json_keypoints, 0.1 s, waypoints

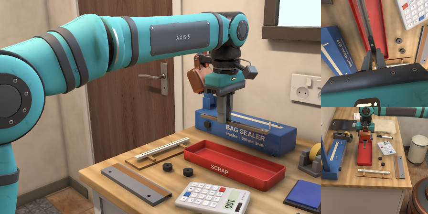R 707 251 137, 0 0 -100, -94 -34 0, 13. Base. Camera 246 -423 417, 37 88 -29, 92 -39 -4
{"arm": {"points": [707.3, 250.1, 257.4, 722.7, 256.2, 137.4, 691.7, 244.9, 137.3]}, "base": [0.0, 0.0, 0.000]}

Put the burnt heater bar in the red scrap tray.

{"arm": {"points": [707.2, 249.8, 220.5, 720.5, 255.1, 100.5, 693.9, 245.4, 100.5]}, "base": [-0.2, -0.1, 0.000]}
